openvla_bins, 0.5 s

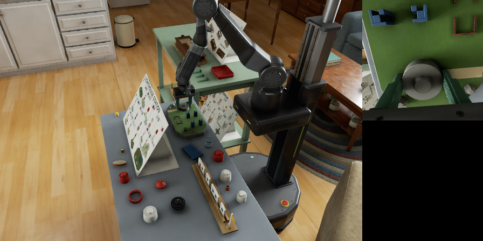R 15 -78 1599, 0 77 64, -95 19 -23, 57. Base. Camera 1739, -1 -77 -63

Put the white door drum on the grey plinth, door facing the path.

127 118 120 128 128 128 172 128 128 128
